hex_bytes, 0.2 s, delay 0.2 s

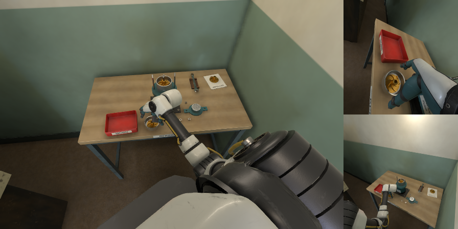R -101 681 466, 0 100 0, -89 0 45, 96, tips 15 -13 123, 24 104 125, 6 106 125, -10 41 62, -21 39 57. Base. Head -36 54. Camera 732, 0 81 59, 100 0 0

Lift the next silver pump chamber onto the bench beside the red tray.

7828605AB7FA7F98CE0008008008008008008008008008008008008137FF80080E800800800800800
